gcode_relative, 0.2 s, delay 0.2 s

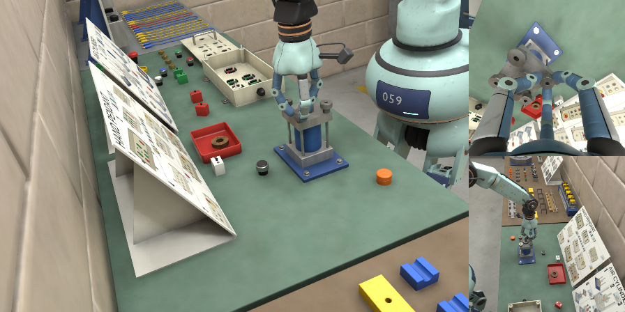R 473 -24 148, 0 0 -100, 99 -15 0, 21, tips 0 -17 147, 16 9 147, -16 10 147. Base. Camera 1046 455 546, -52 -65 -55, -71 69 -15

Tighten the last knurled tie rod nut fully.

G91 G1 X0.1 Y0.0 Z-0.5 A0.0 B0.0 C-23.3 S3.6
